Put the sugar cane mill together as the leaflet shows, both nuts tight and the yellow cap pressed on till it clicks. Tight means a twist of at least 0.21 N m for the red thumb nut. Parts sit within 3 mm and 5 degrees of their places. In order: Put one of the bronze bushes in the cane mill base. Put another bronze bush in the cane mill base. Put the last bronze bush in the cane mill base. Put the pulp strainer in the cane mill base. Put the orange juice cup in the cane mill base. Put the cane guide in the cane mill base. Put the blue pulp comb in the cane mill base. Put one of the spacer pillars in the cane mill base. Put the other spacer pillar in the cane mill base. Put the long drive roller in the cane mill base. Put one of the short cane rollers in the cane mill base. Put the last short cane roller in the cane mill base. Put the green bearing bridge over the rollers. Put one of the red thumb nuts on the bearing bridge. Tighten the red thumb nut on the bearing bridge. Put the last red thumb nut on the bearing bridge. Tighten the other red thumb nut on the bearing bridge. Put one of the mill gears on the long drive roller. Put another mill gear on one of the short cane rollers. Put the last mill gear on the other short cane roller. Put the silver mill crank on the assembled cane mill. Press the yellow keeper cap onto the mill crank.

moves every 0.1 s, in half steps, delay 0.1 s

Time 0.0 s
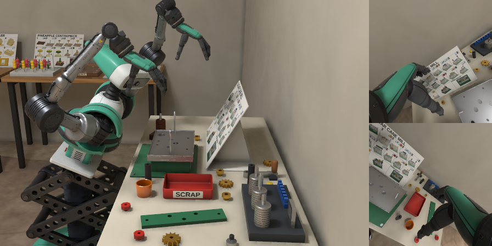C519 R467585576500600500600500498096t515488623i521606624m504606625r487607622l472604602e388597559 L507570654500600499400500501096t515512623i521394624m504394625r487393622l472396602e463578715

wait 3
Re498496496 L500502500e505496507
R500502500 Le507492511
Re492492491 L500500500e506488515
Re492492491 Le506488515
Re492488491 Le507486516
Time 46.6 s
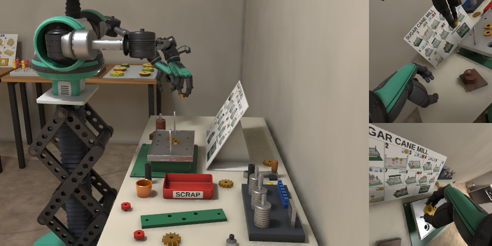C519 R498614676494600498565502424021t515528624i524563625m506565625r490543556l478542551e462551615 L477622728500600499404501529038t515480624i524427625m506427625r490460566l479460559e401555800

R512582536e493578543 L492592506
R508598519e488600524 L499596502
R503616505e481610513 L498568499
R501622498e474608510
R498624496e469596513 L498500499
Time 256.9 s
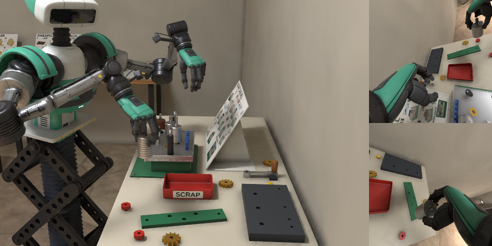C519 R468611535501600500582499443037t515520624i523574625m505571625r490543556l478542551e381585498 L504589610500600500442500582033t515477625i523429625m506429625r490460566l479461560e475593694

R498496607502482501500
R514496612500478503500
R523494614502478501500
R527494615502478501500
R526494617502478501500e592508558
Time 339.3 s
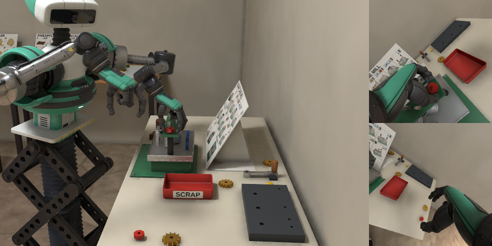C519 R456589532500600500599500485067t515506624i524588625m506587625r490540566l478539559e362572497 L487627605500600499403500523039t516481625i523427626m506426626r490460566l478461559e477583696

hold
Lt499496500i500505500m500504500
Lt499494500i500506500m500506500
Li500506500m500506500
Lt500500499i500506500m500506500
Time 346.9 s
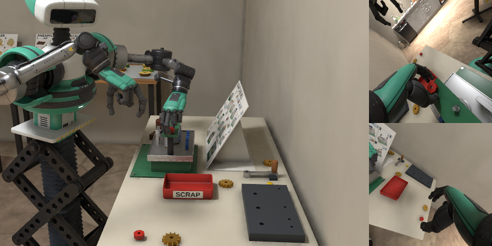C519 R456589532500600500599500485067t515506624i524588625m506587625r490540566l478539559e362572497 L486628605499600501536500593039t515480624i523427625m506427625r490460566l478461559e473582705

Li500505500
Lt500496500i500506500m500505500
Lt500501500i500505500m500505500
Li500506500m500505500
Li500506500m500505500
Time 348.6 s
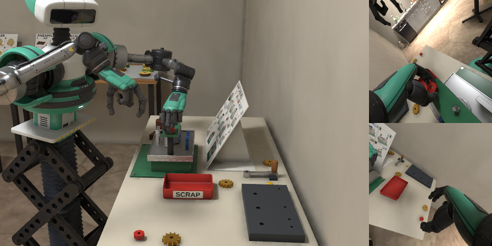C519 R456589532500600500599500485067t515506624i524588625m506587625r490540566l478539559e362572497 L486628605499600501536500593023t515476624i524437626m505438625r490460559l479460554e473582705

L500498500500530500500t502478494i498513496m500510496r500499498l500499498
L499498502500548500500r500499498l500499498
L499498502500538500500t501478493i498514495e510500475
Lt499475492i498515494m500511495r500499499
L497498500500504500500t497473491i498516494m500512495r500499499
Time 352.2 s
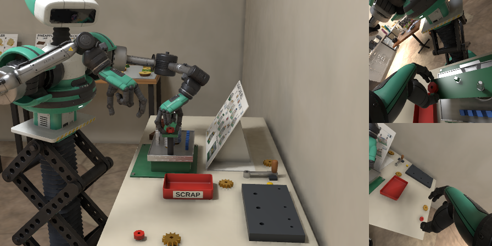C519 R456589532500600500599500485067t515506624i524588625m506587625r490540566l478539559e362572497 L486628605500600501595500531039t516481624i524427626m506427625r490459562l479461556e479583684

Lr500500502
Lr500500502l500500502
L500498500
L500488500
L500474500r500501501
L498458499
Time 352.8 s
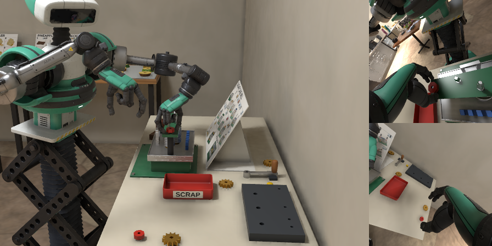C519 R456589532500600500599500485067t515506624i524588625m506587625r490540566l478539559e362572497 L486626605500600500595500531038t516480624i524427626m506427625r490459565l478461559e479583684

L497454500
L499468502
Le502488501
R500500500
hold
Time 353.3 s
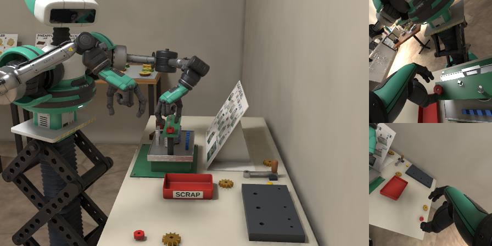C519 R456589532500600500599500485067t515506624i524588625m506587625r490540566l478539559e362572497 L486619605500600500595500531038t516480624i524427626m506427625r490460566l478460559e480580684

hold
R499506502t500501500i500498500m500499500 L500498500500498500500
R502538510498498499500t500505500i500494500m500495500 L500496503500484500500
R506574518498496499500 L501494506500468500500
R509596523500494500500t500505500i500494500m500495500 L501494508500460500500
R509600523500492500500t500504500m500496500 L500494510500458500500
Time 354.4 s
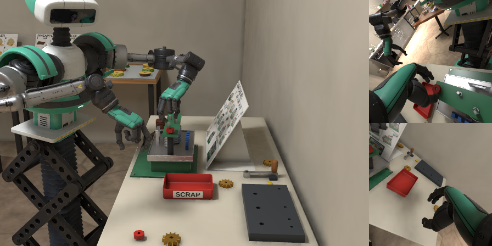C519 R459621539499600500600500492046t515517624i523578625m506578625r490540565l479539559e361578497 L486617608500600501571500570038t516480624i524427626m506427625r490460566l478460559e476579698

Rm500501500 L500494510498460499500
L502494510498458499500
L501492508500458500500
L501492508500458500500
L500492510500460500500
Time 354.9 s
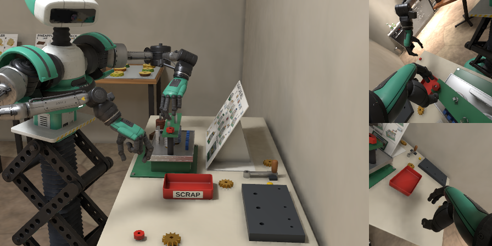C519 R459629541500600499600500494050t515514624i523579625m506579625r490540566l479539560e362580497 L486615610500600501542499591038t516480624i524427626m506427625r490460566l478460559e472578708

L500494510500460500500
L501492508500458500500e482484532
Re498496499 L501492508500458500500
L501492508500458500500
L501492508500460500500
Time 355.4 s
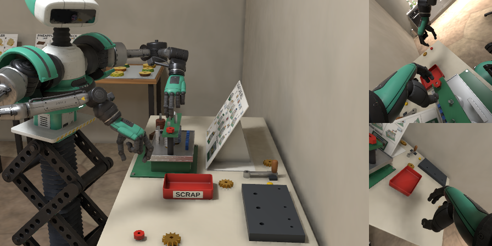C519 R459629541500600499600500494050t515514624i523579625m506579625r490540566l479539560e362580497 L487614612500600501507500600038t516480624i524427626m506427625r490460566l478460559e468575715

L500494510500458500500
L500494510500458500500
R500500500 L501494508500458500500
L501492508501460498500
L501492508501460498500
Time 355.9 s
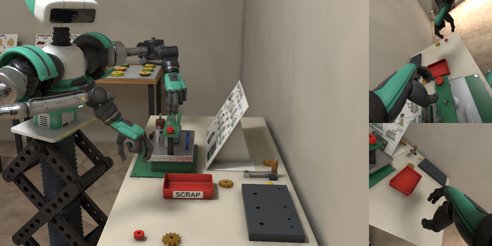C519 R459629541500600499600500494050t515514624i523579625m506579625r490540566l479539560e362579497 L487612614499600500471500596038t516480624i524427626m506427625r490460566l478460559e464573720

L501492508500458500500
L501494508500460500500
L501494506500474500500
hold
hold
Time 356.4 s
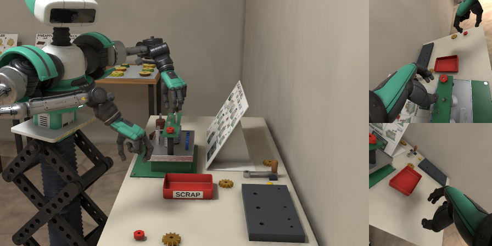C519 R459629541500600499600500494050t515514624i523579625m506579625r490540566l479539560e362579497 L487610616500600500443500582038t516480624i524427626m506427625r490460566l478460559e464572721

hold
hold
hold
L499502502
hold
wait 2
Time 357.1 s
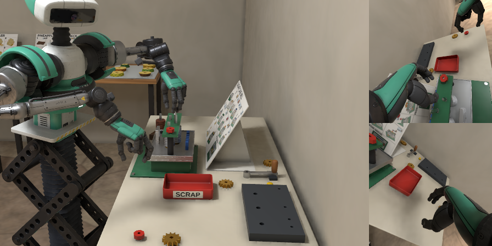C519 R459629541500600499600500494050t515514624i523579625m506579625r490540566l479539560e362579497 L487611616499600500442500582038t516480624i524427626m506427625r490460566l478460559e464572721

R500498500 L500498500
R500488500e497494500 L500488500e500504497
R500470500e495486503 L498470499500500497500e498504496
R500452500e493474505 L497452500e495494493
R497444500e495468506 L497444500e494486492
R497442500500500500500e495466506 L499442502e496484489
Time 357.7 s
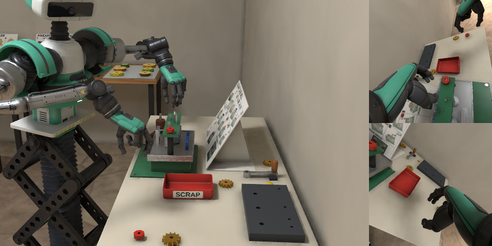C519 R460622541500600499600499494050t515514624i523579625m506580625r490540566l479539560e362577498 L487604616501600500442500582038t516480624i524427626m506427625r490460566l478460559e463572720

R500444500e496472507 L500444500e497486487
R501452498e498476506 L501452498e496488489
R501466498e498480509 L501466498e493492489
Re498492509 L501484498500500503500e495502491
Le496510492
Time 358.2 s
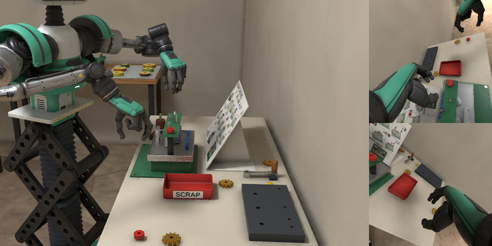C519 R460610541500600499600500494050t515514624i523579625m506580625r490540566l479539560e361570499 L487592616500600500442500582038t516480624i524427626m506427625r490460566l478460559e462568717

R499504502 L500504500
hold
hold
hold
B500500502
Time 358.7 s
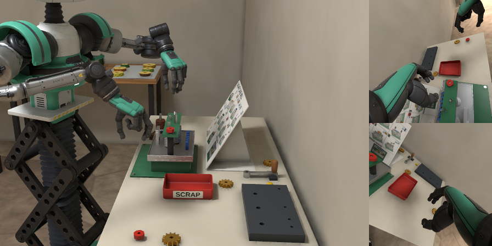C519 R460611541500600499600500494050t515514624i523579625m506580625r490540566l479539560e361570500 L487592616499600500442500582038t516480624i524427626m506427625r490460566l478460559e462570716

B500502510
B500504523
B500506537
B501507550
B501509562
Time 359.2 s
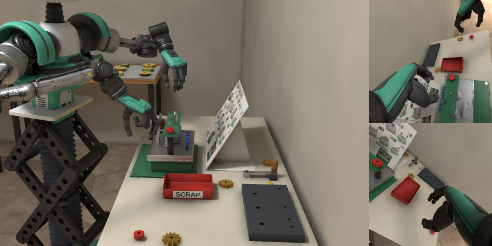C519 R466611549501600500600499502050t515514624i523579625m506580625r490540566l479539560e368570500 L488592626499600500436499577038t516480624i524427626m506427625r490460566l478460559e457570722

B500511571
B500512578
B500513581
B501512582
B500512580
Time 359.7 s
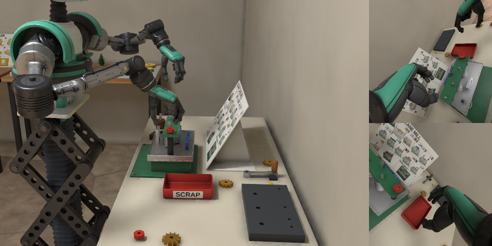C519 R484611579501600500596500527050t515514624i523579625m506580625r490540566l479539560e401570506 L486592659499600500419500558038t516480624i524427626m506427625r490460566l478460559e433570743

B500511576
B500511568
B501509557
B501507546
B500505532
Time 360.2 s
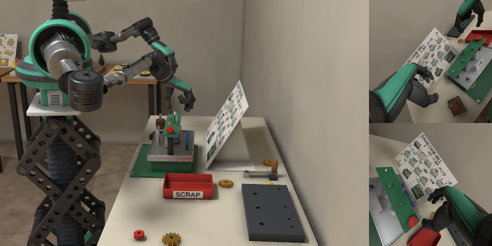C519 R494610610501600500587500549050t515514624i523579625m506580625r490540566l479539560e431570521 L477592688500600500407500538038t516480624i524427626m506427625r490460566l478460559e404570758

B500503518
hold
hold
hold
hold
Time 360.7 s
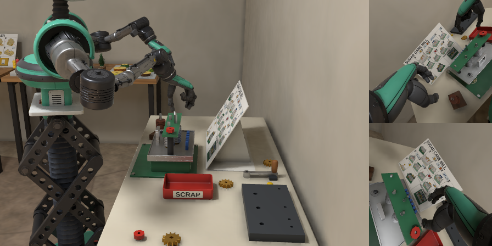C519 R495610615501600500585500553050t515514624i523579625m506580625r490540566l479539560e438570525 L474592693499600500406500533038t516480624i524427626m506427625r490460566l478460559e396570760

hold
R500494500
R500474500
R500454500
R497462500
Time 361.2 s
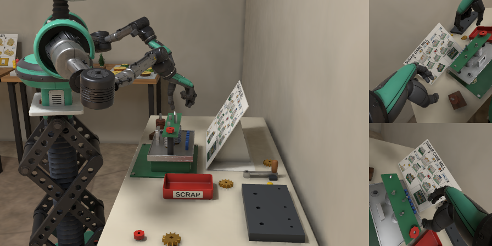C519 R495607615501600500585499552050t515514624i523579625m506580625r490540566l479539560e438570525 L474592693499600500406500534038t516480624i524427626m506427625r490460566l478460559e396570760

hold
R500498500
hold
hold
hold
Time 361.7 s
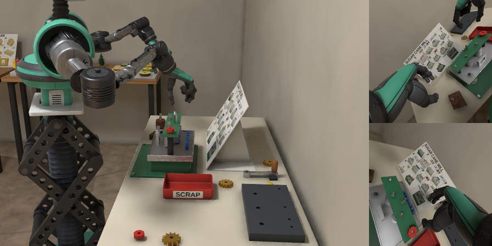C519 R495604615501600500585500553050t515514624i523579625m506580625r490540566l479539560e439569526 L474592693499600500406500534038t516480624i524427626m506427625r490460566l478460559e396570760

B500500502
B498497510
B495493526
B491488545
B489484559
B487481566
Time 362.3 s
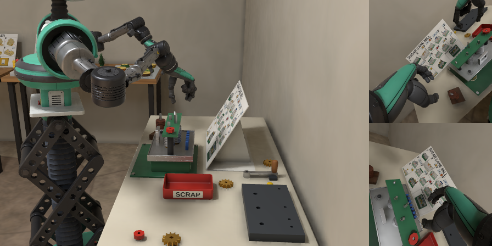C519 R495604622501600500580500560050t515514624i523579625m506580625r490540566l479539560e445569527 L468592698499600500403499525038t516480624i524427626m506427625r490460566l478460559e387570758

B487482566
B489484560
B491487547
B494492530
hold
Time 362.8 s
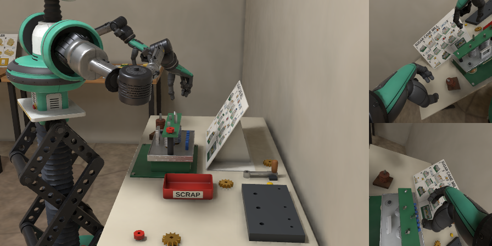C519 R493604635501600500567500574050t515514624i523579625m506580625r490540566l479539560e464569533 L452592704500600500400500506038t516480624i524427626m506427625r490460566l478460559e359570747

R499498502
hold
hold
hold
hold
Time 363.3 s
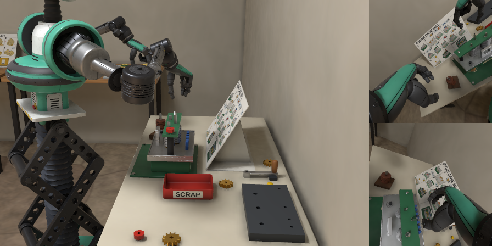C519 R493604636501600500566500575050t515514624i523579625m506580625r490540566l479539560e465569534 L451592704500600499400500505038t516480624i524427626m506427625r490460566l478460559e356570746

hold
hold
hold
B500500498
B501501489
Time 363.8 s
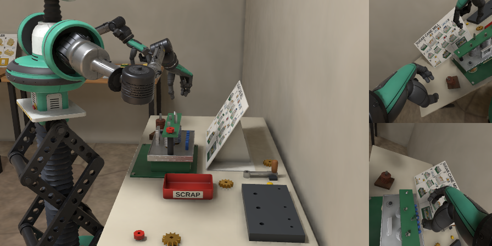C519 R493604636501600500566500575050t515514624i523579625m506580625r490540566l479539560e465569534 L451592704500600500400500505038t516480624i524427626m506427625r490460566l478460559e356570746

B503503475
B505505460
B506506448
B507507437
B508508428
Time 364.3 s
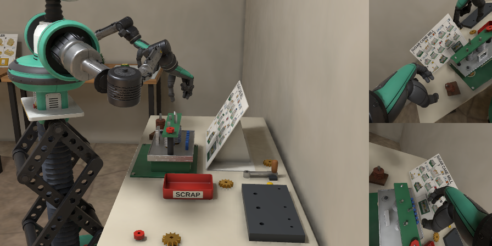C519 R494604625501600500575500566050t515514624i523579625m506580625r490540566l479539560e456569528 L461592698500600500401500517038t516480624i524427626m506427625r490460566l478460559e369570749

B509509422
B510509418
B510509418
B510509420
B509509426
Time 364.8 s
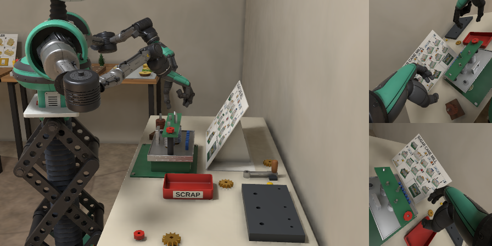C519 R492604599501600500590500544050t515514624i523579625m506580625r490540566l479539560e430569516 L479592678499600500410500543038t516480624i524427626m506427625r490460566l478460559e404570753

B508508433
B506506444
B505505457
B503503471
B502502485
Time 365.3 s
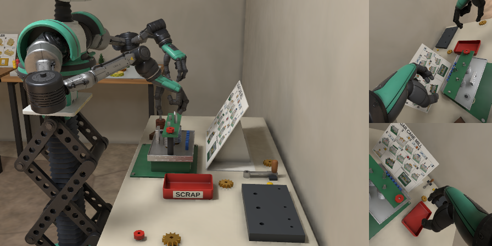C519 R486604582501600500597499525050t515514624i523579625m506580625r490540566l479539560e407569512 L489592662499600500420499560038t516480624i524427626m506427625r490460566l478460559e433570749

hold
hold
hold
hold
Re501518506
Re500536510
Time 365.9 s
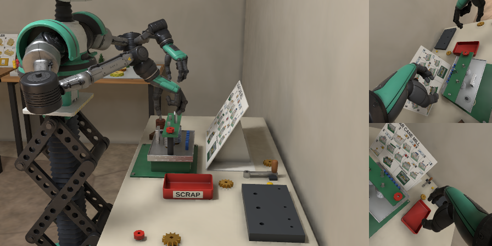C519 R485604580501600500597500524050t515514624i523579625m506580625r490540566l479539560e404569512 L490592660499600500421500561038t516480624i524427626m506427625r490460566l478460559e436570748

Re501546514
Re502548517
Re502546517
hold
hold
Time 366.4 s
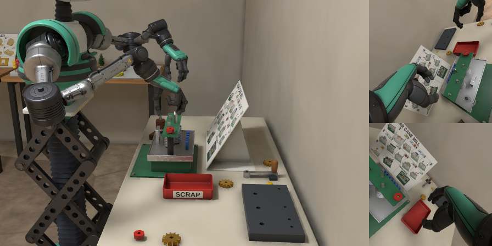C519 R485604580501600500597499524050t515514624i523579625m506580625r490540566l479539560e404579515 L490592660499600500421500561038t516480624i524427626m506427625r490460566l478460559e436570748

hold
hold
R498464490
R493432476
R486438447
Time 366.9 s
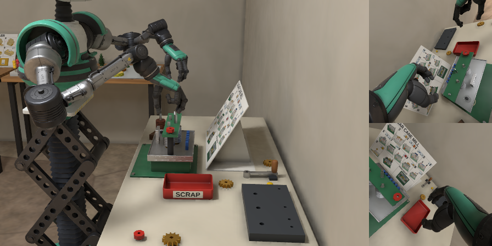C519 R485600579501600500597499523050t515514624i523580625m506580625r490540566l479539560e405579515 L490592660499600500421500561038t516480624i524427626m506427625r490460566l478460559e436570748

R481472419502502501500e422414459
R481494419e411406463
R486496442500500500500e441440483
R490498461
R494500464
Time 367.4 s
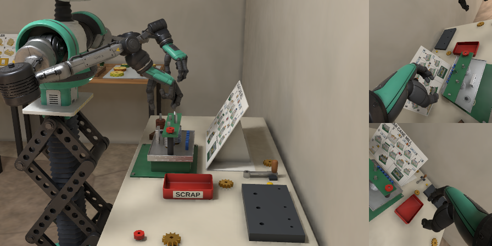C519 R481594563501600500597499523050t515514624i523580625m506580625r490540566l479539560e391562509 L490592660500600500421500561038t516480624i524427626m506427625r490460566l478460559e436570748

R492500460
R490500456
R483500432499502502500
R478500404
R473500388500502500500
